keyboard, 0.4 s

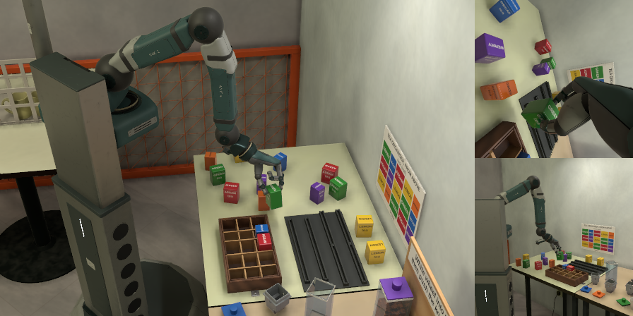R 94 1217 1446, 19 86 -47, 94 -2 35, 22, tips 15 21 124, 15 72 125, 6 44 66. Base. Camera 1356, -1 60 80, 100 2 0

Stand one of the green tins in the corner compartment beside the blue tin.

> a39 r9 s48 i5 e12 j2 x15
